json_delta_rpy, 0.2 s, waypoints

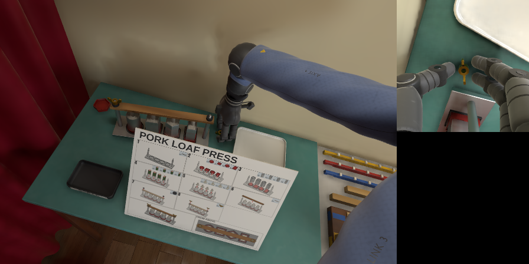R 826 -298 842, 0 0 -100, -95 -33 0, 26, tips 0 -24 176, 15 23 178, -15 26 178. Base. Camera 284 -190 1608, 56 -2 -83, 16 -98 13

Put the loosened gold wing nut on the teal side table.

{"arm": {"position": {"x": 0.7, "y": 0.4, "z": 13.6}, "grip": 0.28, "thumb": {"thumb_x": 0.0, "thumb_y": -8.9, "thumb_z": 0.0}, "index": {"index_x": 0.0, "index_y": 8.7, "index_z": 0.0}, "middle": {"middle_x": 0.0, "middle_y": 9.1, "middle_z": -0.5}}}
